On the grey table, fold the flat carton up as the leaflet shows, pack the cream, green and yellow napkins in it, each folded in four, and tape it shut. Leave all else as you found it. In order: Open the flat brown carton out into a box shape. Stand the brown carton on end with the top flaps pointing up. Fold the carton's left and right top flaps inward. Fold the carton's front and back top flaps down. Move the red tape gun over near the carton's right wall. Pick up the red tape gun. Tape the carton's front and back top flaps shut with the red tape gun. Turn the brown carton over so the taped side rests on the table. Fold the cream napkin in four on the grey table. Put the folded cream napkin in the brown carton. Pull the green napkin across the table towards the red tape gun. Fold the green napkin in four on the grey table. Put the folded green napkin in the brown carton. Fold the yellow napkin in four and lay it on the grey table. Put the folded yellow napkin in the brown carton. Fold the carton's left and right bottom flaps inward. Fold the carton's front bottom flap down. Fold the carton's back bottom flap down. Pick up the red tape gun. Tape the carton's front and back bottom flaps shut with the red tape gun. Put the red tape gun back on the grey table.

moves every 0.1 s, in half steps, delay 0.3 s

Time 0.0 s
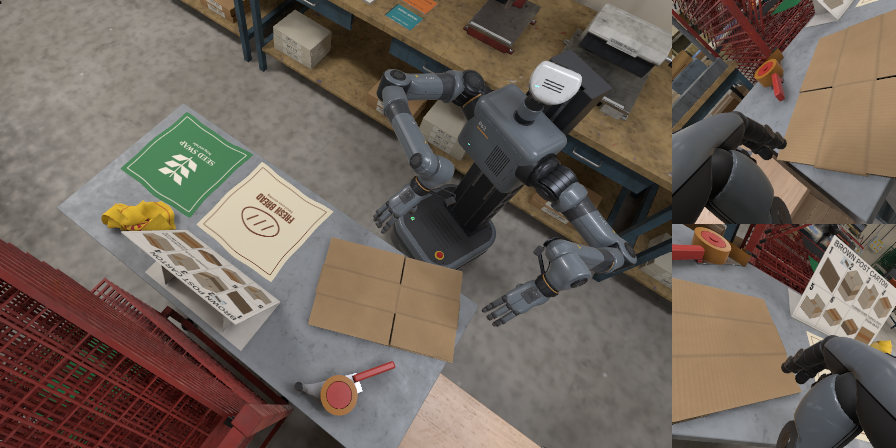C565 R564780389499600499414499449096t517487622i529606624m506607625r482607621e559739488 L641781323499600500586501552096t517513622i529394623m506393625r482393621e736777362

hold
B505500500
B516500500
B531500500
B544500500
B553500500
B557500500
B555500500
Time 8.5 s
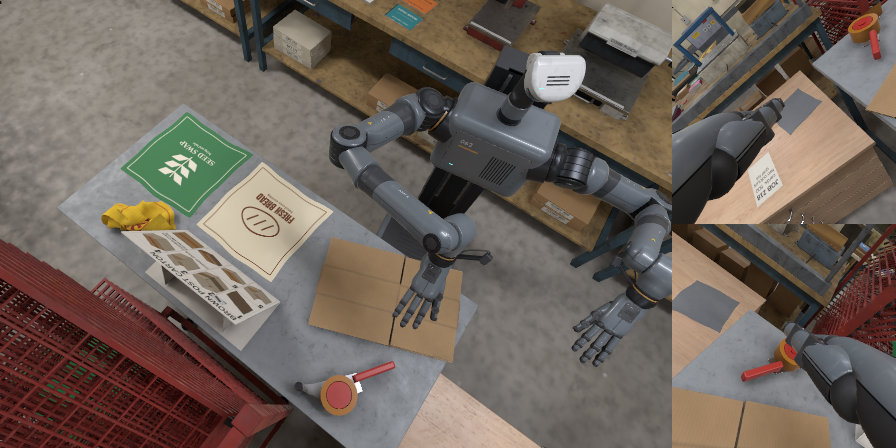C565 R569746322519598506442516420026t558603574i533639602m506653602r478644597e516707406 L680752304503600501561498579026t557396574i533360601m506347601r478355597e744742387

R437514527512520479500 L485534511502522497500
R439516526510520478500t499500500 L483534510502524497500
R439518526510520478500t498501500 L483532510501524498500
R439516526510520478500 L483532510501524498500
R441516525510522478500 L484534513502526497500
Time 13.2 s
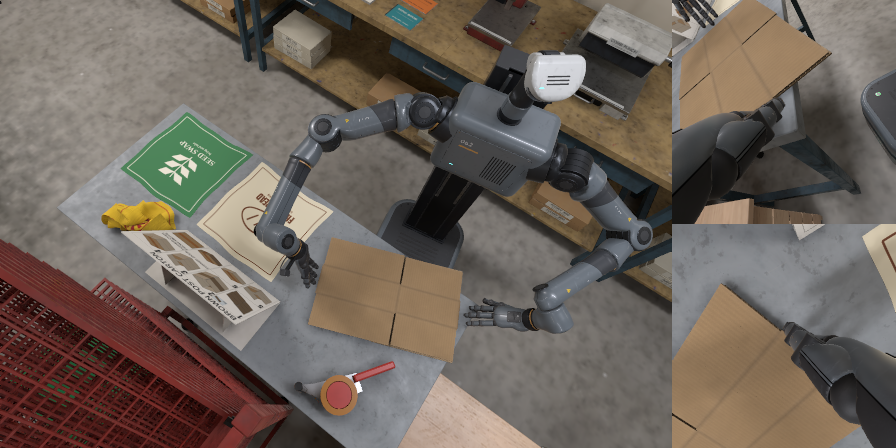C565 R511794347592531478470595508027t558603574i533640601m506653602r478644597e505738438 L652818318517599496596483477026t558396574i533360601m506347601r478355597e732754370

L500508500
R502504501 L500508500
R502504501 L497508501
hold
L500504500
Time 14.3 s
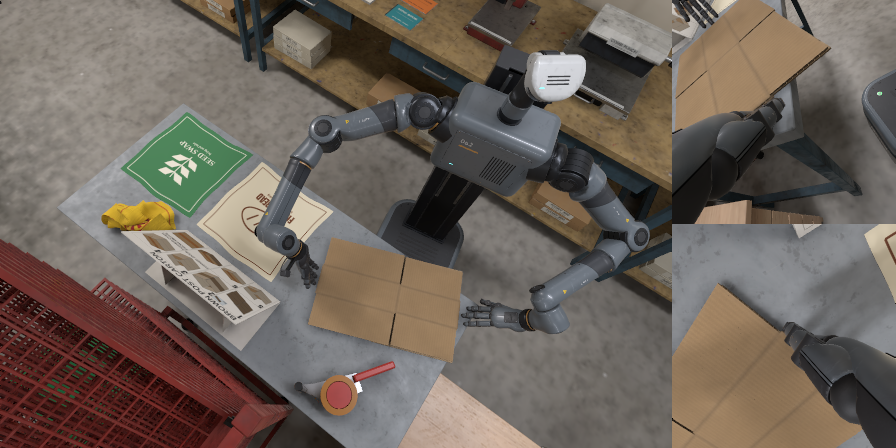C565 R511795347592531478470595508027t558603574i533640600m506653602r478644597e505739438 L651821318516599496596484477026t558396574i533360601m506347601r478355597e731756370

hold
R498502499
R498504499 Lm500502502
R500504500
R502504501 Lm500501501
R502504501 Lm500501500
R500504500
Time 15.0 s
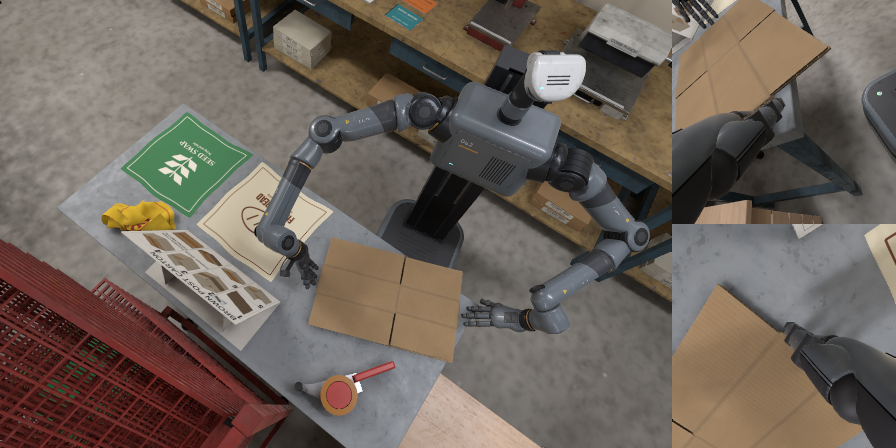C565 R510796347592531478470595508027t558603574i533640600m506653602r478644597e505739438 L651820318516599496596484477026t558396574i533360601m506347602r478355597e731755370

R500504500
R500500500 L500500500500500500500m500502502
Lm500500501
Rm500501499
Lm500501502
hold
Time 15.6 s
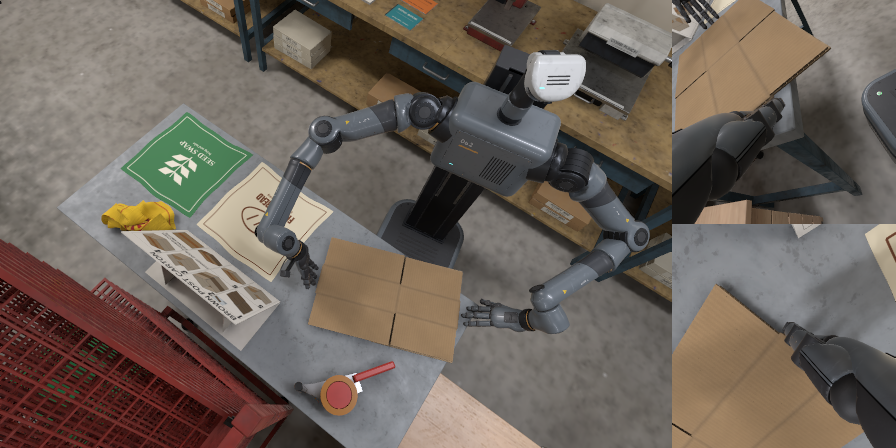C565 R510797347592532478469595508027t558603574i533640600m506652602r478644597e505739438 L651821318516599496596484477026t558396574i533360601m506347601r478355597e731756370

hold
Rm500501499 Lm500501501
R501500498
R504498498
R506498499m500501498 Lm500501501
R506498499m500500499
R507498497m500499500
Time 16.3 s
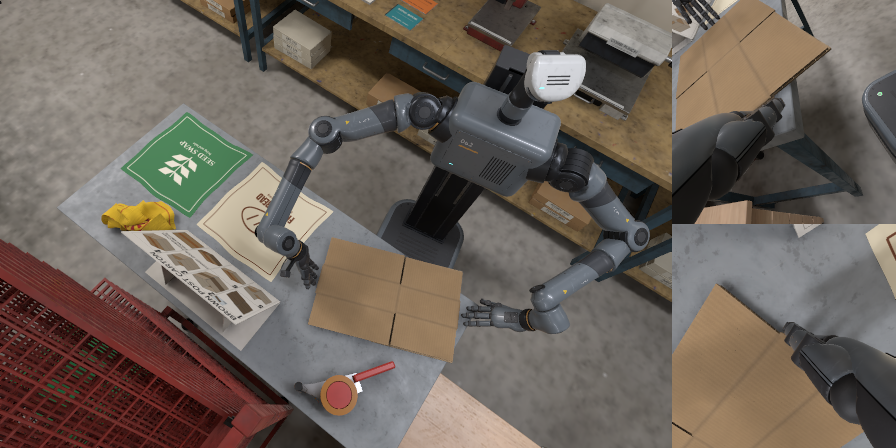C565 R511796347592531478470595508027t558603574i533640600m506653601r478644597e505739438 L651820318516599496596484477026t558396574i533360600m506347601r478355597e731756370

R507500497
R508500498m500500501
R507500500
R506500499
R507500497
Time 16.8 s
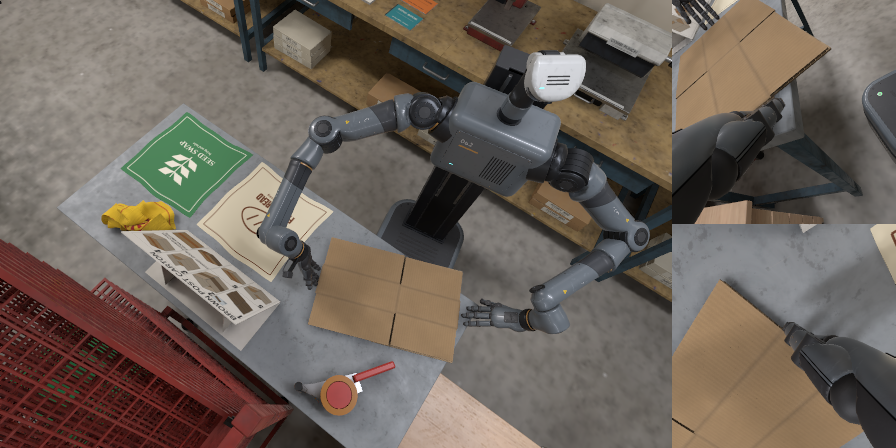C565 R513796346592531478470595508027t558603574i533640600m506653601r478644597e505739438 L651821318516599496596484477026t558396574i533360600m506347601r478355597e731756370

R508500498m500499501 Lm500502502
R508500498
R506500499
R507500497
R508500498m500499501 Lm500501501
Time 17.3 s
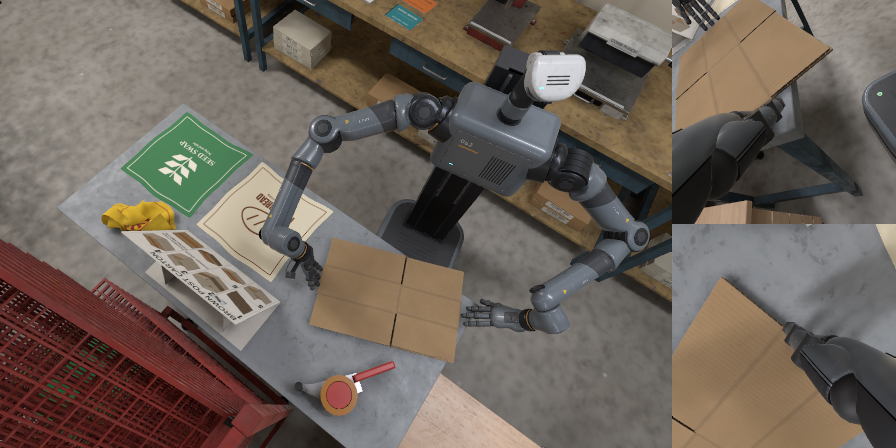C565 R514796346592531478469595508028t558603574i533640600m506654601r478644597e505739438 L651820318516599496596484477026t558396574i533360600m506347601r478355597e731756370

R508500498
R508500498
R508500498m500498502
R508500498
R508500498 Lm500501501
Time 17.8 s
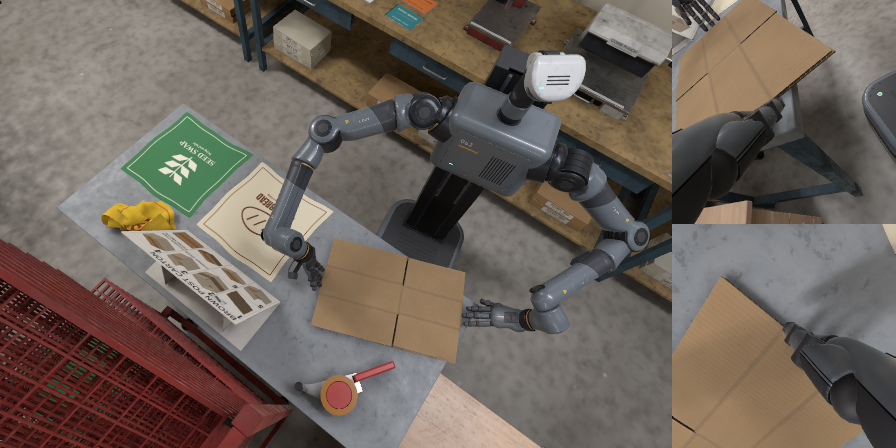C565 R516796345592532478469595508028t558603574i533640600m506654600r478644597e505739438 L651820318515599496596484477026t558396574i533360600m506348602r478355597e731756370

R500500500500500500500i500500499m500496504r500501499 L500500500500500500500
Lm500501501
R500500500499500497500m500496504r500499500 Lm500499500
Ri501504495m500496504r500499501
hold
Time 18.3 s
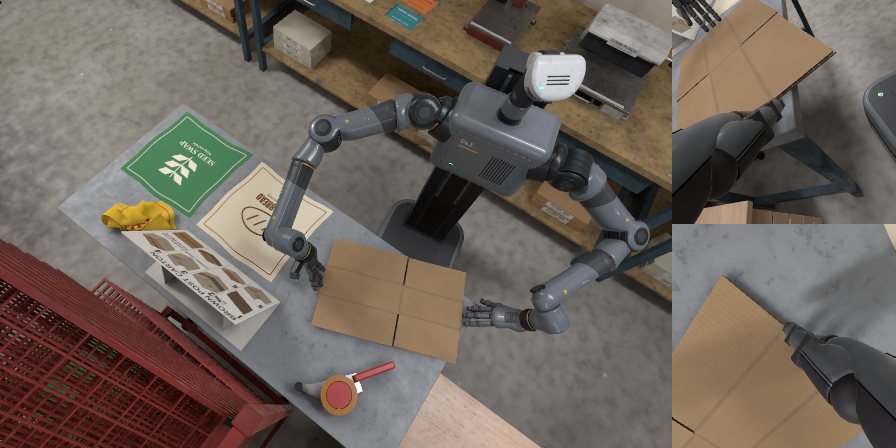C565 R516796345592533478468595508027t558603574i533638602m506653600r478645596e505739439 L651820318515599496596485477025t558396574i533360600m506349603r478355597e731755370

Rm500496505
Lm500499498
R504496498
R506492499m500496505 Lm500498497
R507488497498500499500
R508488498 Lm500497497
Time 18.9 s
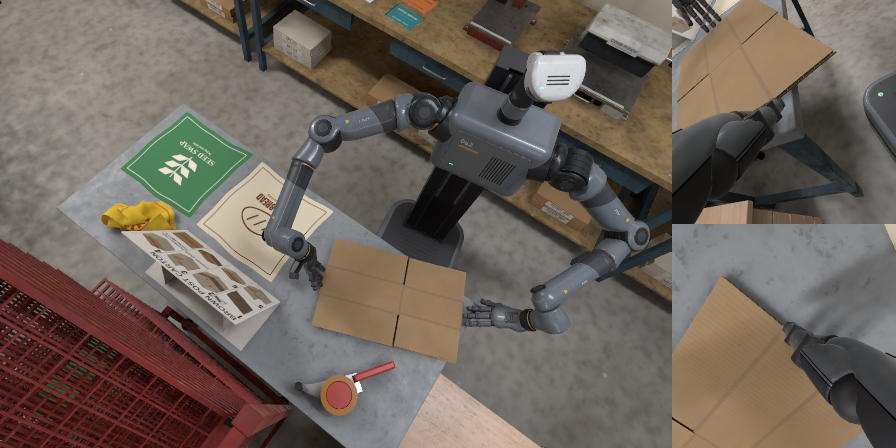C565 R516796345592532478469595508027t558603574i533640601m506653600r478644597e505739439 L652820318515599496596485477025t558396574i533360600m506349604r478355597e732755370

R508488498500500500500
R507488497m500494507 Lm500497496
R507488497500500500500
R509488497500500500500m500493508
R509486497500500500500 Lm500497496
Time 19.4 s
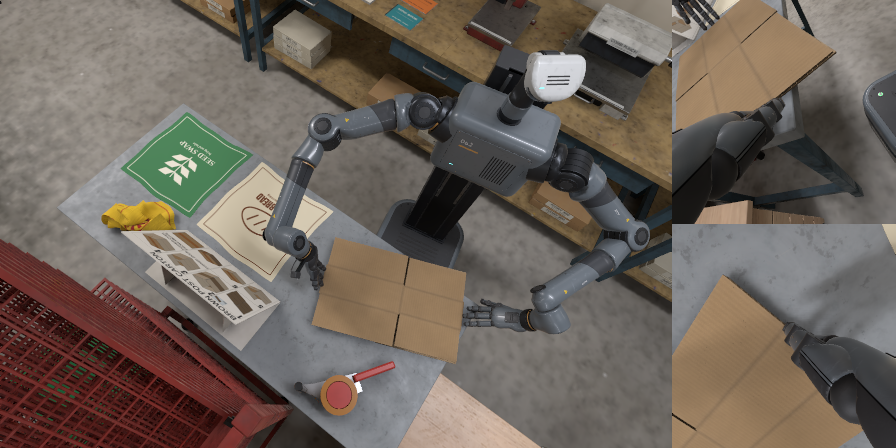C565 R517794345592533478468594508028t558603574i533640601m506655599r478644597e505738439 L652820318515599496596485477025t558396574i533360600m506348603r478355597e732755370

R509486497500500500500m500492509
R509488497500500500500 Lm500496495
R509488497
R511488498498500499500m500492509
R511488498498500499500
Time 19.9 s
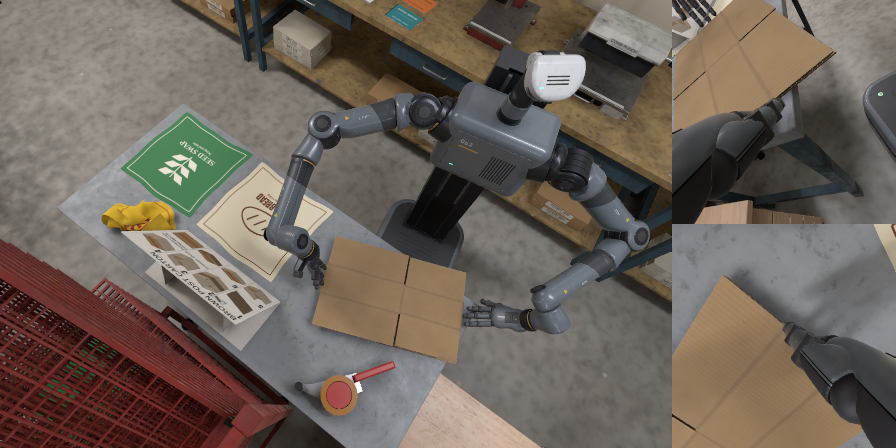C565 R518791345591536478465593509028t558603574i533640600m506655599r478644597e504736440 L652820318515599496596484477025t558396574i533360600m506349603r478355597e732755370

R511488498500500500500m500491510
R511488498m500491510 Lm500495495
R512488496
R512488496499500497500
R512488496
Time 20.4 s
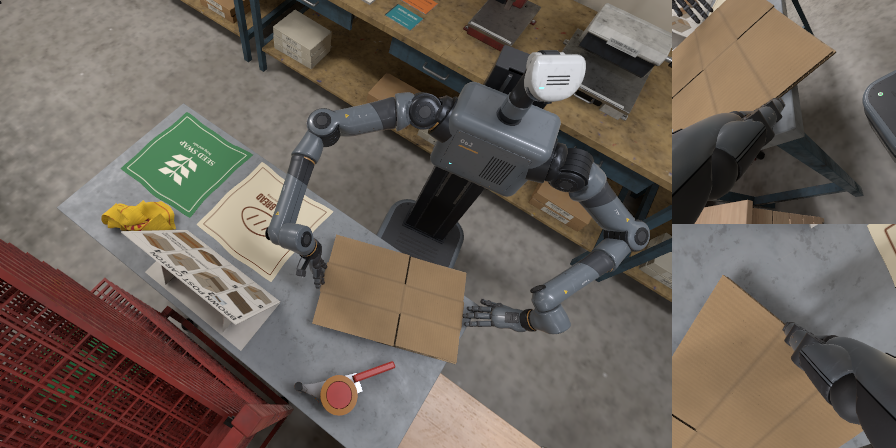C565 R519788345590539478462592509028t558603574i533640600m506655600r478644597e504734440 L652820318515599496596484477025t558396574i533360600m506349602r478355597e732755370

R512488496499500497500m500490510
R512488496500500500500m500490511
R514488497m500489511
R514490497m500488512 Lm500495493
R512492496
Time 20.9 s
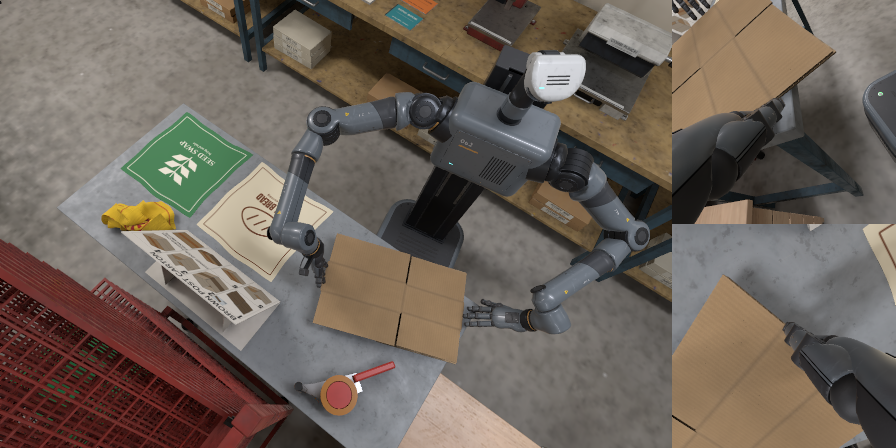C565 R520785344589541478460591509028t558603574i533640600m506655599r478644597e503732440 L652820318515599496596484477025t558396574i533360600m506348603r478355597e732755370

Rm500487513 Lm500494492
Lm500494493
Lm500493492
hold
R511498498499500497500m500488512
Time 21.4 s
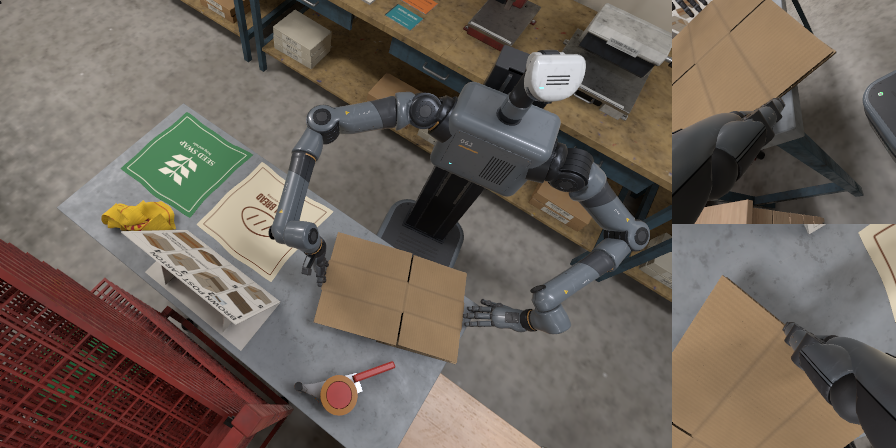C565 R521783344588543478459591510027t558603574i533640600m506654600r478644597e503731441 L652820318515599496596484477025t558396574i533360600m506349603r478355597e732755370

R514494497 Lm500494491
R515490496499500497500 Lm500493491
R515490496499500497500m500489510
R515490496499500497500
R517492497499498497500m500490510 Lm500493490
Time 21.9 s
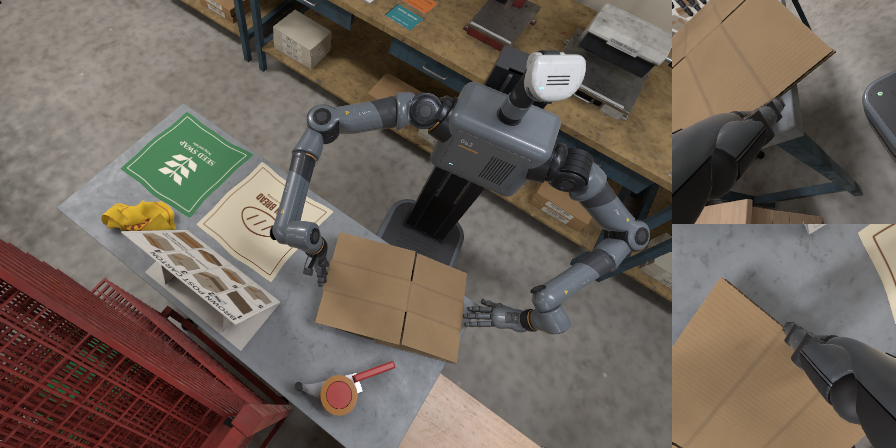C565 R522783344587544479458590510027t558603574i533640600m506652602r478644597e503731440 L652820318515599496596484477026t558396574i533360600m506348603r478355597e732755370

R517492497 Li500501500
R515492496499500497500 Li500497496
R515490496
R515490496499500497500
R515492496m500490510 Lm500492489
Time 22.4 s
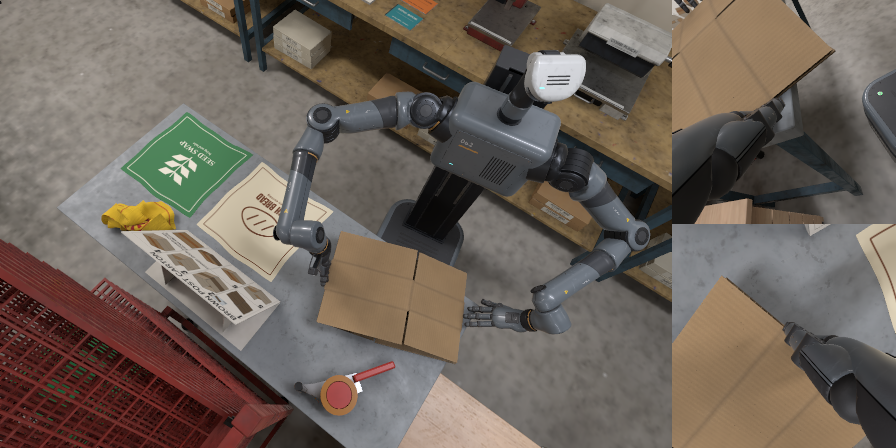C565 R524780344586546480455589511027t558603574i533640600m506653601r478644597e503729440 L652820317515599496596484477025t558396574i533362602m506348603r478355597e732755370

R515492496499500497500
R515492496 Lm500492488
R517492497498500496500 Li500501500m500492487
R517492497498500496500 Li500497496m500492487
R518492495499500497500m500490510 Lm500493489
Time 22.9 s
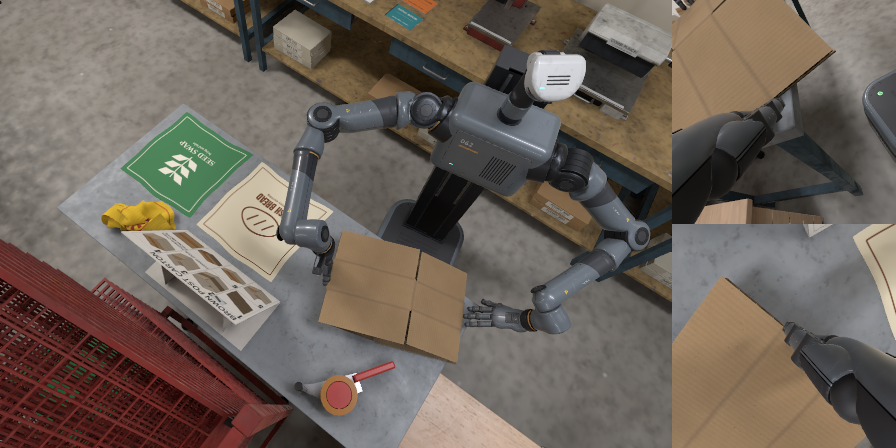C565 R526777343585549480452587511027t558603574i533640600m506653602r478644597e503727440 L652820318515599496596484477026t558396574i533360600m506347602r478355597e732755370

R516492494 Lm500493488
R515492496 Lm500493488
R517492497499500494500 Li500501500m500493487
R517494497499500497500 Lm500493488
R518494495 Li500497496m500492485
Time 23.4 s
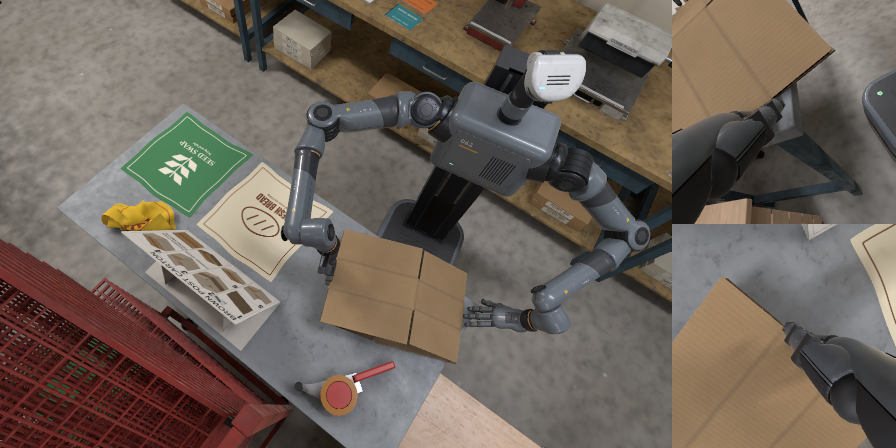C565 R528775343584551480451586512027t558603574i533640600m506653602r478644597e503726439 L652820318515599496596484477026t558396574i533360600m506347602r478355597e732755370

R518494495m500490509 Lm500493487
R517492497498498496500 Li501494493
R517494497499500497500 Li501496495m500493490
R517494497m500489510 Lm500492491
R518494495499500494500i500500499m500491509 Li500501500m500492492
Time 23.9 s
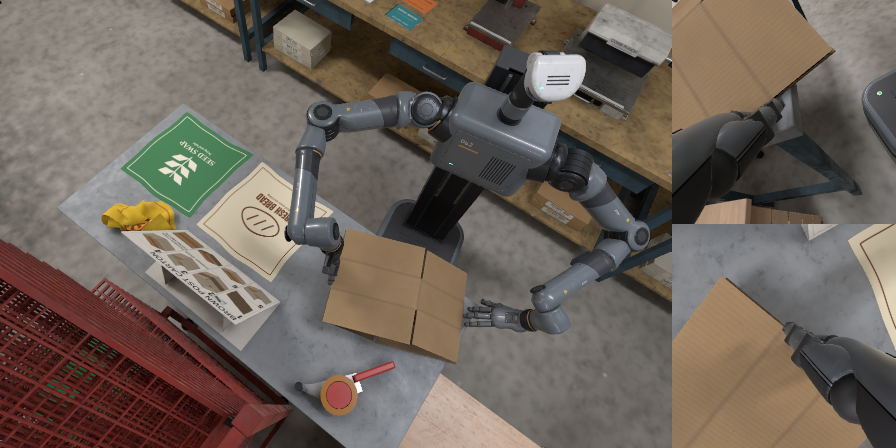C565 R530773342583553480449585512027t558603574i533640600m506653601r478644597e503725438 L652821318516599496596484478025t558396574i533361601m506349599r478355597e732755370

R518494495498498496500
R518494495499500497500 Li500501500m500492492
R517494497i501504495 Li501496494m500492492
R517496497499500497500m500489511 Li501495493m500492492
R517496497 Li501494493m500492492
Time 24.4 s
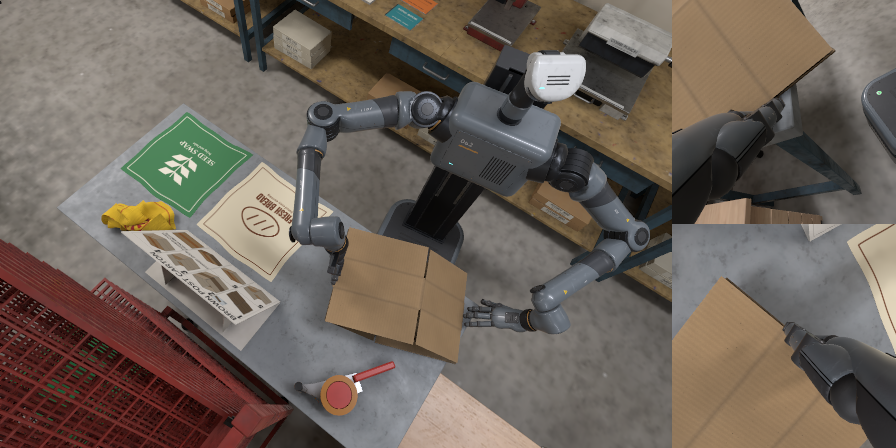C565 R532770342581555480447584512026t558603574i533638602m506653601r478644597e503724437 L652821318516599496596484478025t558396574i533362602m506349599r478355597e732755370

R518494495m500489511 Li500496495m500493492
R518494495499500494500 Li500501500
R518496495499500497500 Li500500499m500494493
R518498495m500490511 Li500501500m500493492
R518498495 Li501496495m500493492
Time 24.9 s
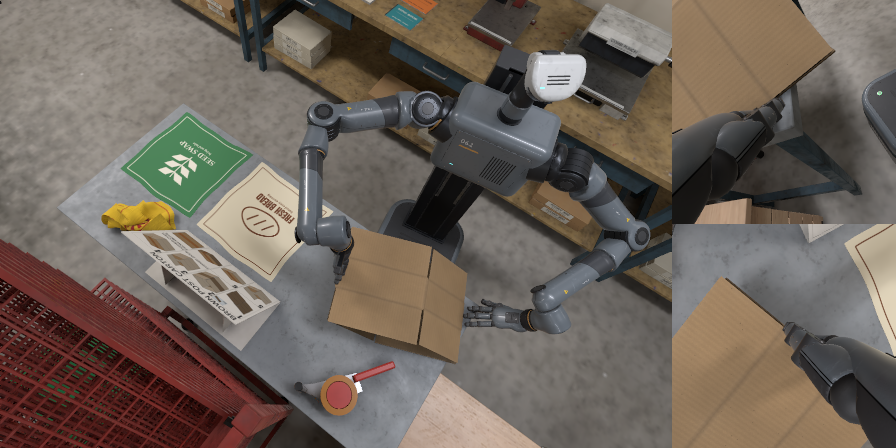C565 R534768341580557480445582513027t558603574i533640601m506653601r478644597e503723436 L652820318516599496596484478026t558396574i533359599m506348602r478355597e732755370

R517496497499500494500 Lm500492491
R517496497m500491510 Lm500492489
R518498495501500496500m500490510
R518498495499498497500 Lm500495493
R517498497m500489511 Lm500496494
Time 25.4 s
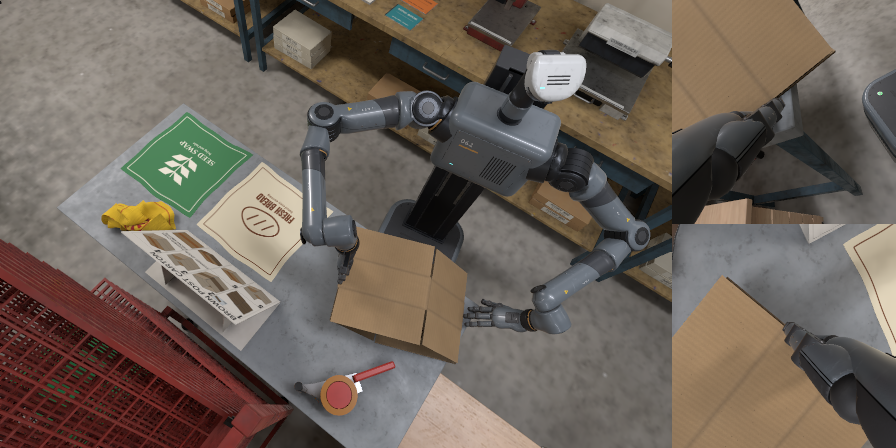C565 R537766340579559481443581513027t558603574i533640601m506653602r478644597e503722435 L652820318515599496596484477025t558396574i533361601m506348603r478355597e732755370

R518498495499500494500m500490509 Lm500492488
R518498495
R518498495499500494500m500490510 Lm500490486
R518498495498500496500
R518498495
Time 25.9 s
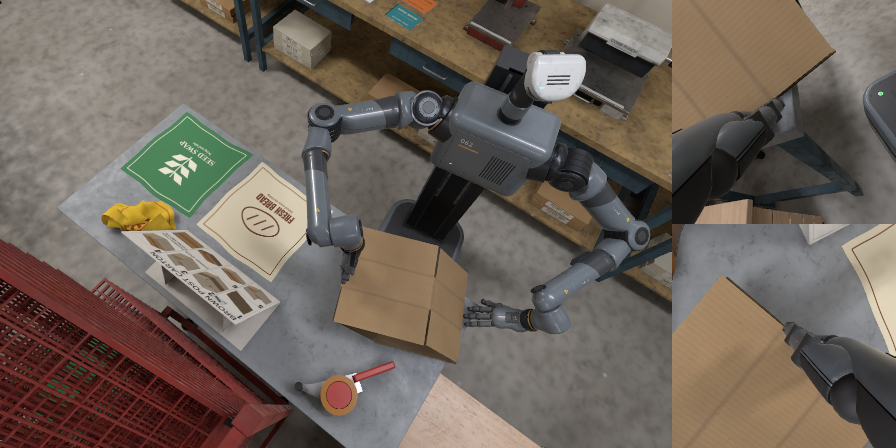C565 R539764340577561481441579514027t558603574i533640601m506653602r478644597e504721433 L652820318515599496596484478025t558396574i533360601m506349604r478355597e732755370

R518500495499500494500 Lm500494491
R516500494501500496500 Lm500494490
R518500495m500489511
R517500497499500494500 Lm500495491
R517500497498500496500
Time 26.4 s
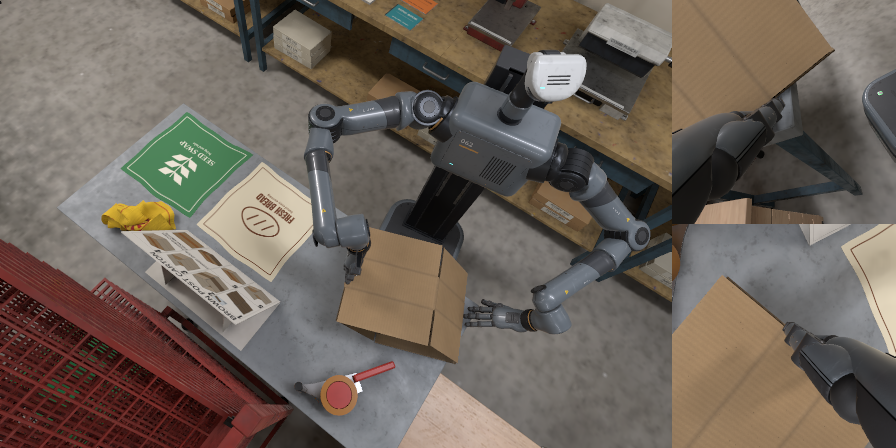C565 R542763339576563482439578514027t558603574i533640600m506653601r478644597e504720431 L652820318515599496596484478026t558396574i533360601m506347602r478355597e732755370

R518500495 Lm500491485
R518500495499500494500 Lm500491484
R517502497
R512504496499500494500m500490509 Lm500492486
R498500499500500500500 L498500499500500500500m500492487
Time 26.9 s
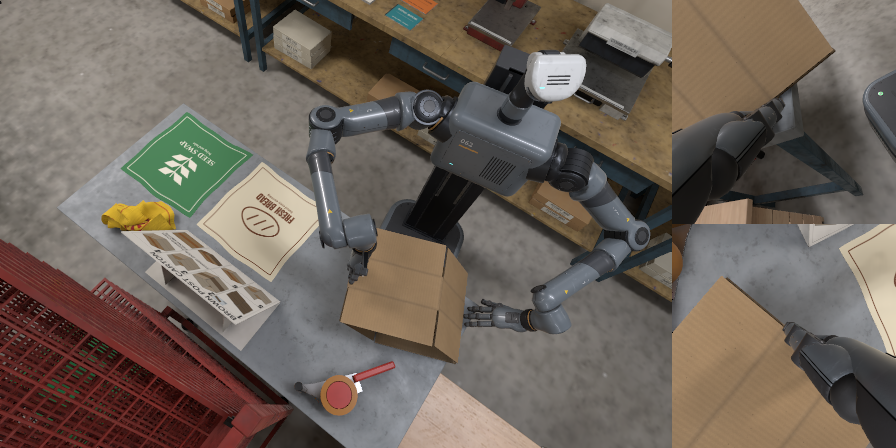C565 R545761339574564482437577515027t558603574i533640600m506653602r478644597e504719430 L652820318515599496596484478026t558396574i533360601m506348603r478355597e732755370

hold
Lm500493489
Rm500495505 Lm500494492
Rm500496504
Rm500497504 Lm500494494
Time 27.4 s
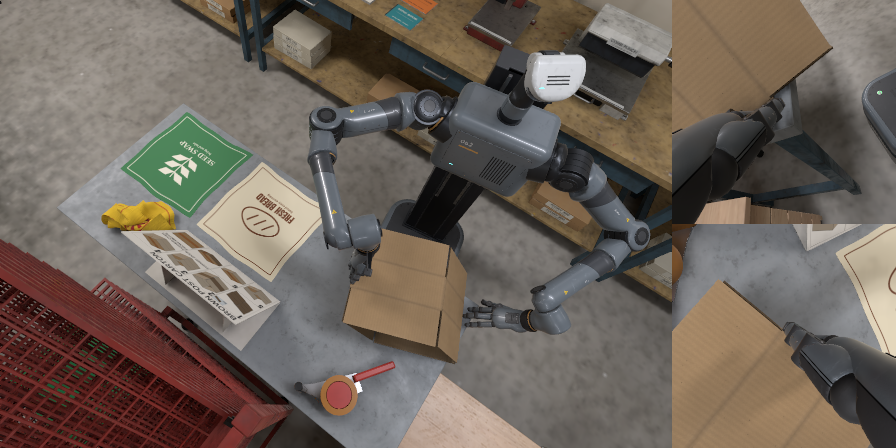C565 R545760338573567482435575515025t558603574i533640600m506648606r478644597e505719429 L653821317516599496596484478027t558396574i533360600m506345595r478355597e732755370

Rm500497503 Lm500495495
R506504499m500496504 L494498501
R510504500m500496504 L492498502m500496495
R514502497m500496504 L488496504m500496495
R517502497m500496504 L487496505i500497496m500496495
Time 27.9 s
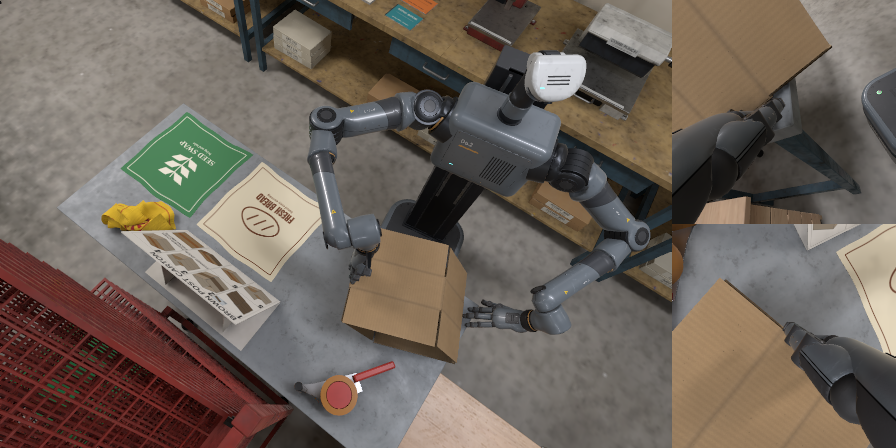C565 R545760338573566482436575515026t558603574i533640600m506651604r478644597e505719429 L653821317516599496596483478028t558396574i533360600m506344595r478355597e732755370

R517502497499500497500 L485496504m500495495
R516502499m500495506 L483498503m500495495
R513502499501500496500m500494507 L482500505500500500500i500501500m500496496
R511504498501500496500m500493508 L481500506i500497496m500495494
R509504497m500491510 L481502506
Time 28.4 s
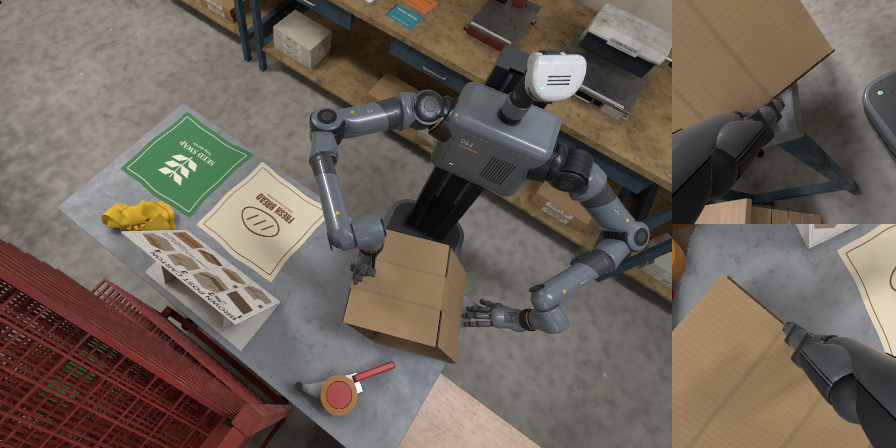C565 R548760338572567482434574515028t558603574i533640600m506654600r478644597e505718427 L651820318516599496596484478026t558396574i533360600m506348601r478355597e731756370

R509504497499500497500 L481502506
R508504496m500490511 L481502506
R508504496499500494500m500489512 L479502505m500492491
R507504497499500494500 L479504505i500501500m500491490
R507504497499500494500m500488513 L479504505i500497496m500490489
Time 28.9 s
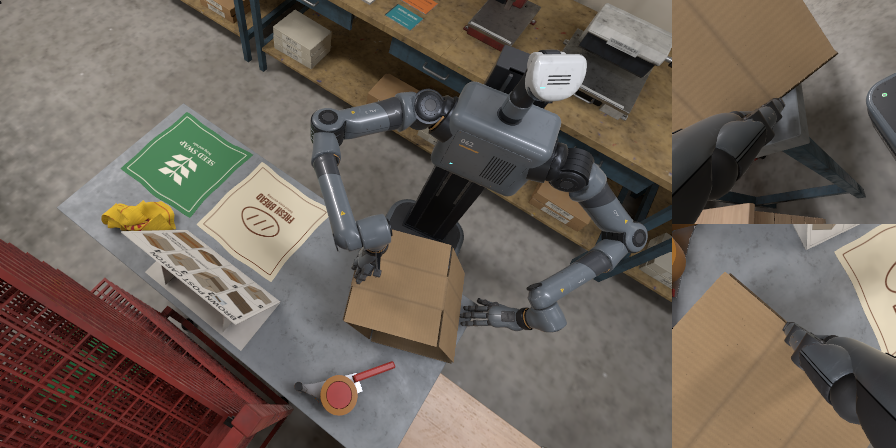C565 R550759338570569483432572516028t558603574i533640600m506656598r478644597e506718425 L648820318515599496596484479024t558396574i533360600m506351605r478355597e730757369

R505504496499500494500 L478504507m500489487
R505506496499500494500m500488513 L478502507
R507506497499500494500m500487513 L478502507m500490487
R508508498499500494500 L479502505
R508508496 L479502505i500501500m500490487
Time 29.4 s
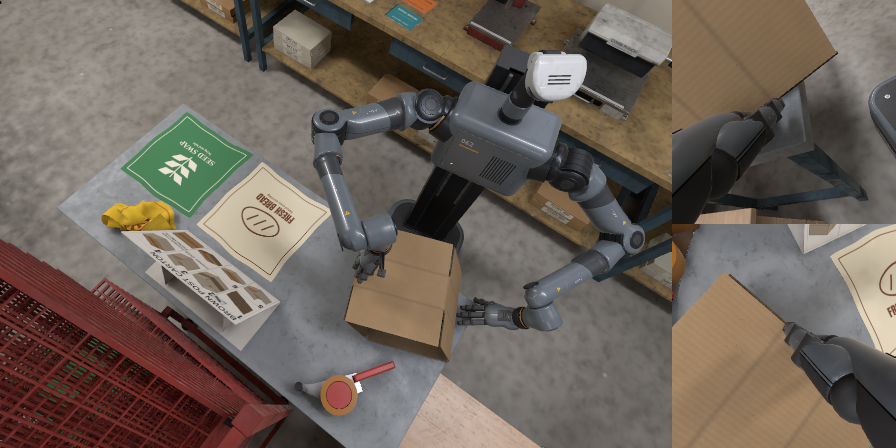C565 R550757338568571484430570517028t558603574i533640600m506654600r478644597e506716424 L645820319515599496596485479025t558396574i533360600m506349605r478355597e729758368

R508510496498500492500 L478502507m500490486
R508510496498500492500 L477502506i500497496
R507510497499500494500i500503496 L478500504
R503502499i500500499m500496503 L484498501i501495493
R504496501498500499500m500498502 L488498504i501496494
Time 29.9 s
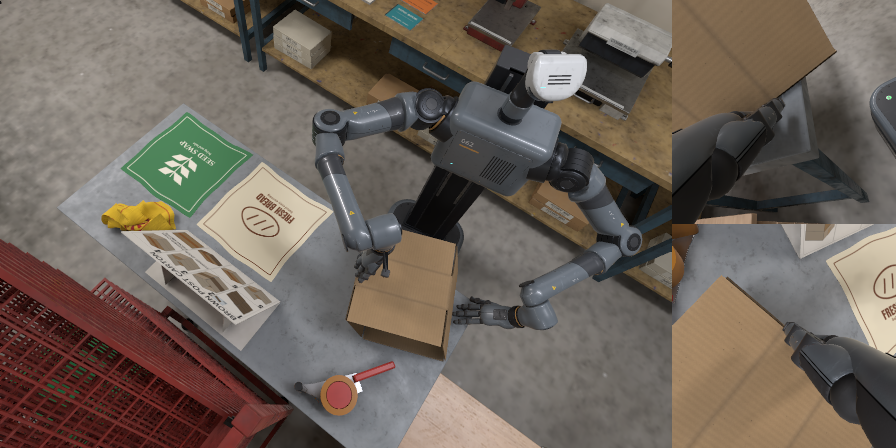C565 R551757338566573484429568517025t558603574i533640600m506647607r478644597e506716423 L642821320515599496596484478026t558396574i533363603m506345599r478355597e727760367

R506496499500500500500i500500499m500499500 L489498505i500497496m500498497
R506498499501500503500i501504495m500501499 L489498505i500501500m500499498
R504500498i501505494m500502498 L488498504m500500499
R504500498i501505493m500502498 L488498504i500497496m499500500
R503500499501500503500 L488500504i501495493m500500501
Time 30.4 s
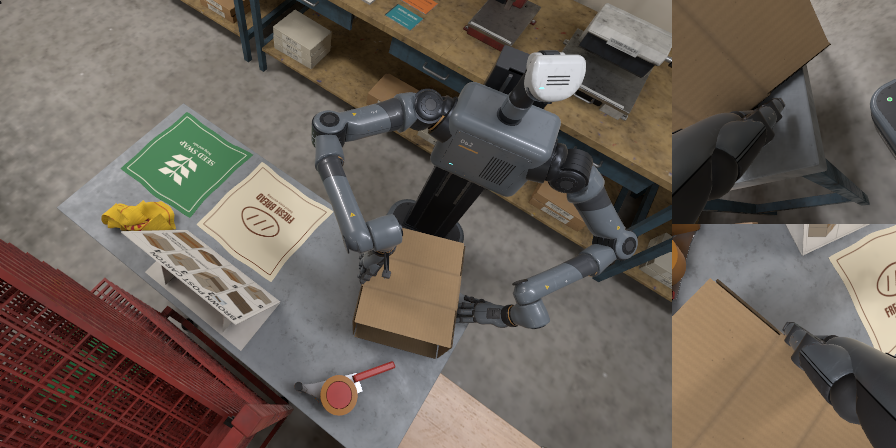C565 R552757337567573484429568517022t558603574i533638602m506643611r478644597e507716422 L638821321517599496596483478029t558396574i533360600m506341594r478355597e725761366

Rm500502499 L488502504m500500501
R503500499501500503500i500502496m500503497 L489500502m500501501
R504500501i500502495m500503497 L489500502i500501500
R504500501501500503500m500505495 L488500504m500501500
R503500499i500499499 L488502504i500497496
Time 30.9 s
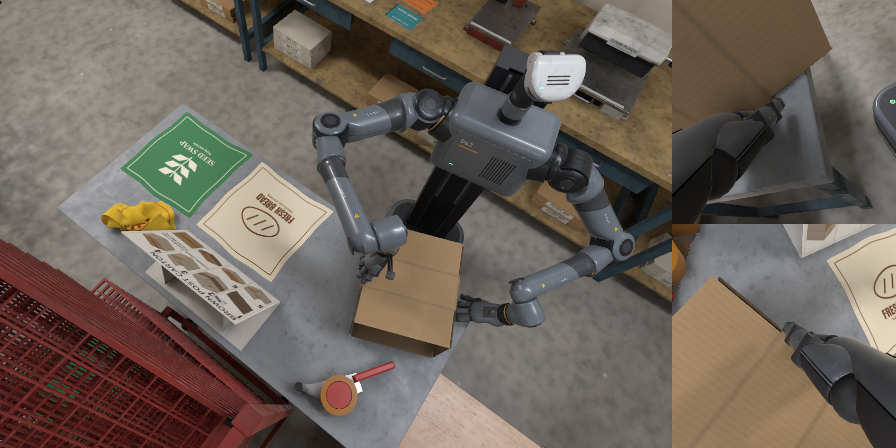C565 R553757337565575484427567518026t558603574i533642598m506648607r478644597e507716421 L635820322516599496596484478028t558396574i533360600m506343597r478355597e723762365

R504500498501500503500i500502496r500500499 L488500504m499500500
R504500498501500503500i500500499 L489500502m500498498
R506500499501500503500i500500501r500499500 L489500502m500498498
R506500499501500503500i500501501r500499501 L489500505m500499499
R506502499501500503500i500500501r500499502 L489500505
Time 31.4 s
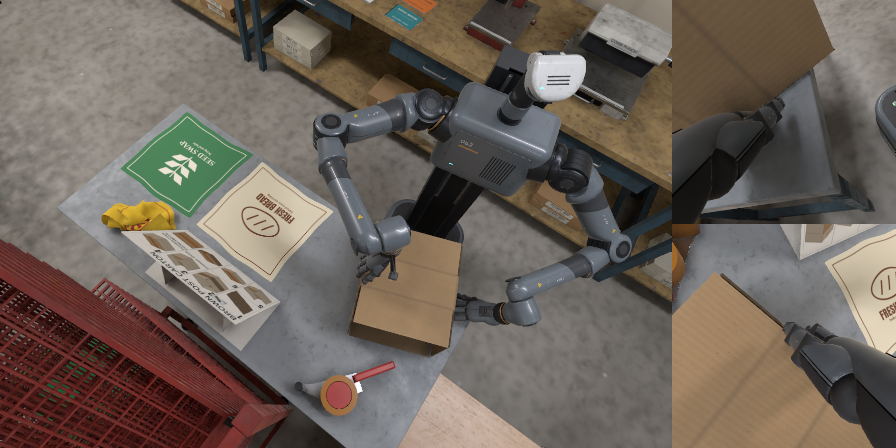C565 R554758337563576485426564518030t558603574i534644593m506654601r478645596e508715420 L632820322516599496596484478026t558396574i533361601m506347601r478355597e721764364

R506502499501500503500i500498503 L488500504
R506502499502500504500m500499500 L486500503m500499499
R506504499i500499501 L488500504
R508504498501500503500i500499502 L489500502
R508502498501500503500i500499502 L489500502
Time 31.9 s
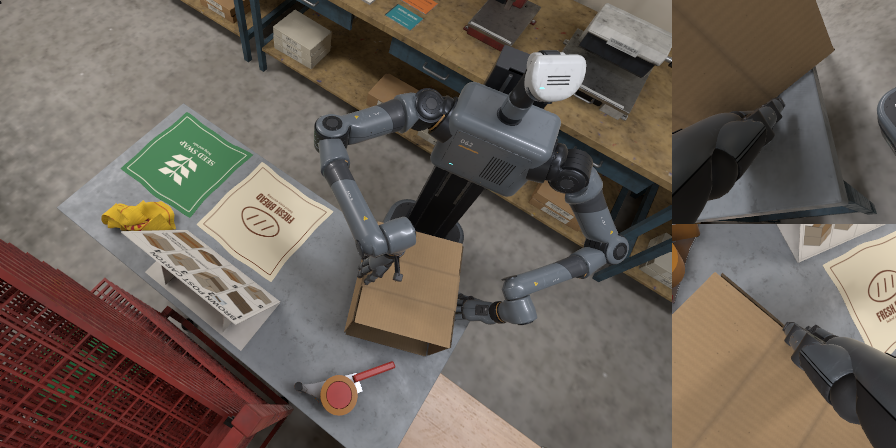C565 R555758336561578485424562518030t558603574i534644594m506654601r478645596e508715419 L629820323516599496596484478026t558396574i533360600m506347601r478355597e720764363

R508502498501500503500 L491500503
R506502499501500503500 L491502503
R506502499i500498502
L497500501
Ri500499501
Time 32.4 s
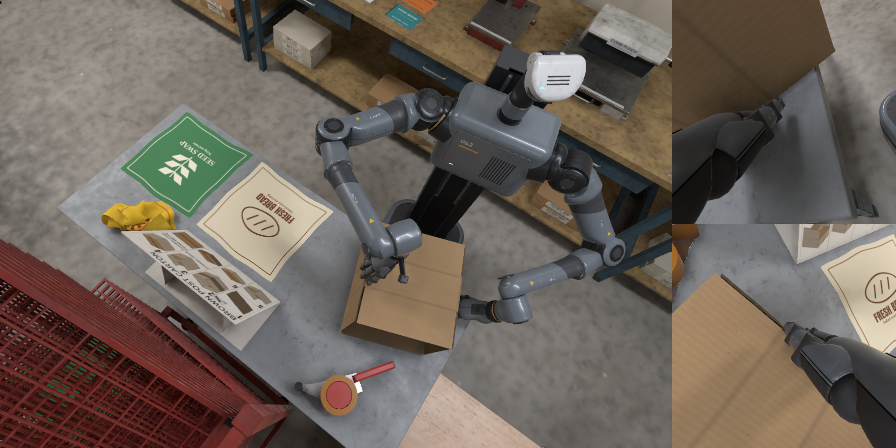C565 R557759336558580486422560519029t558603574i533643596m506653601r478644597e509714416 L626820324516599496596484478026t558396574i533360600m506347602r478355597e718766362

Ri500499501r500500499
hold
R494500501
R488498504
R482498505499500497500
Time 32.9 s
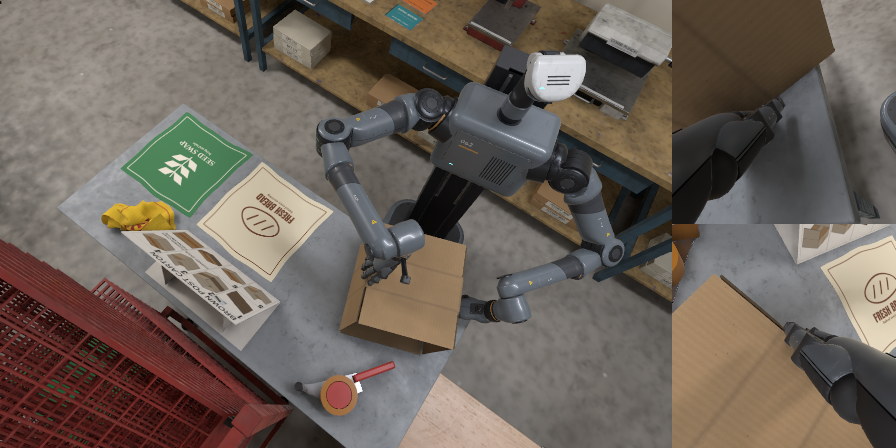C565 R557759336558581486422559519028t558603574i533643597m506653601r478644597e510714416 L626820324516599496596484478026t558396574i533360600m506347601r478355597e717766362

R477498506499500494500
R473496508497500493500
R473496508497500493500
R471498507499500494500
R471496507499500494500
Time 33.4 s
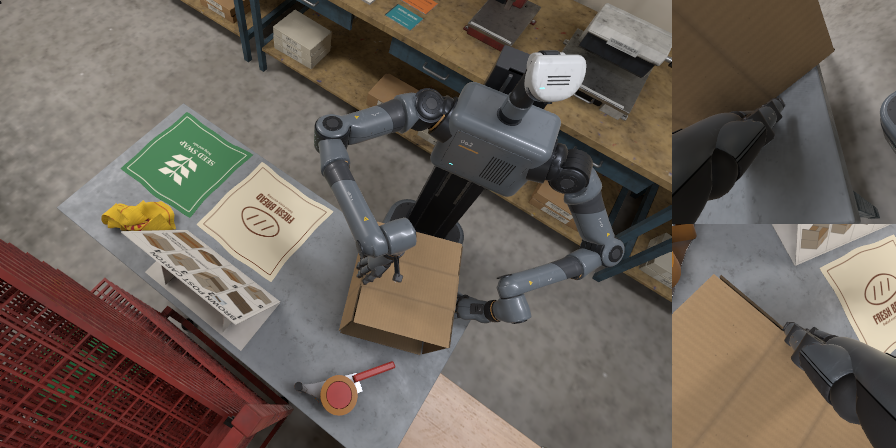C565 R552758337560579486424562518028t558603574i533642597m506653601r478644597e508715420 L625820324516599496596484478026t558396574i533360600m506347601r478355597e717766362

R471496507499500494500
R471498507499500494500i499500500 Lm499499500
R471500507499500494500
R473500508499500494500
R473498508498500496500
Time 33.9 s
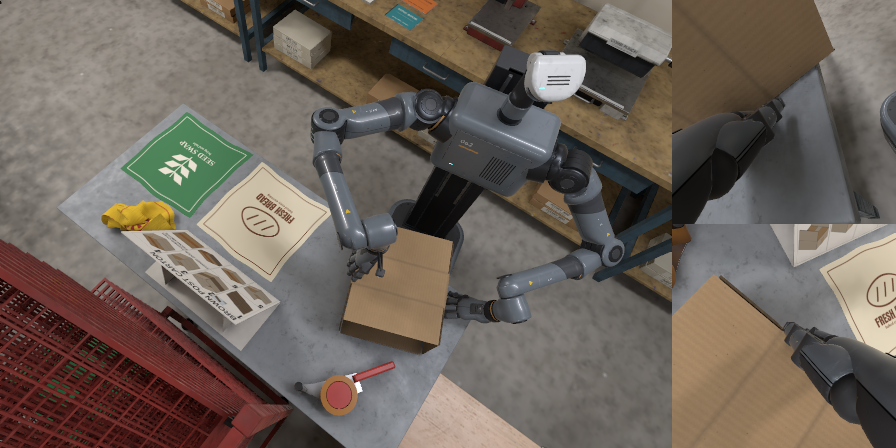C565 R544757339564575485427566518028t558603574i533642597m506653601r478644597e505715426 L626820324516599496596484478026t558396574i533360600m506347601r478355597e717766362

R472498505498500496500
R471498507499500494500 Lm499500500
R473500508
R475500507499500497500
R479500505499500497500
